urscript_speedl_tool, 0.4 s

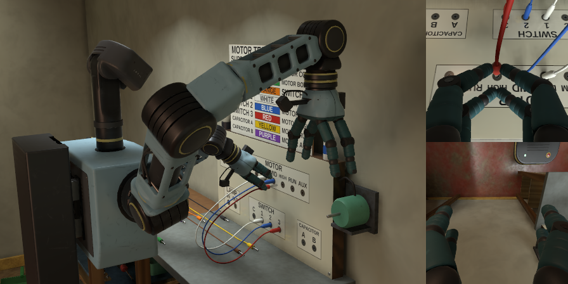R 189 248 994, 0 100 0, -47 0 88, 112, tips 19 -66 131, 19 66 131, -19 66 131, -19 -66 131. L 139 453 1593, 67 65 35, -46 0 89, 7, tips 18 11 131, 19 -12 131, -19 -6 129, -19 6 128. Base. Camera 691, -1 20 98, 100 3 0

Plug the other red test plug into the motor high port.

speedl(in_tool([0.000, 0.000, 0.000, 0.00, 0.00, 0.00]), a=5) # right
rq_move(0) # right
set_thumb([0.000, 0.000, 0.000]) # right
set_index([0.000, 0.000, 0.000]) # right
set_middle([0.000, 0.000, 0.000]) # right
set_ring([0.000, 0.000, 0.000]) # right
speedl(in_tool([0.001, -0.001, 0.002, 0.00, 0.00, 0.00]), a=5) # left
rq_move(255) # left
set_thumb([0.000, 0.014, 0.006]) # left
set_index([0.000, -0.020, 0.010]) # left
set_middle([0.000, -0.022, 0.010]) # left
set_ring([0.000, 0.019, 0.012]) # left
set_base([0.000, 0.000, 0.000])
